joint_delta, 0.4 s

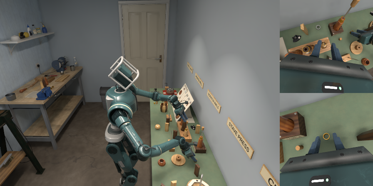R joints 51 48 -64 88 -139 56 43, 606 -290 44, 59 1 -81, 1 -100 0, 42. L joints 67 13 -59 90 -135 83 33, 574 -27 209, 52 -29 -81, -50 -87 -1, 32. Torso joints 462. Base. Camera 254 -1254 1076, -5 89 -45, 100 4 -2

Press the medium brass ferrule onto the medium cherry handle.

R489469494444488466491460 L472586521674523571560491
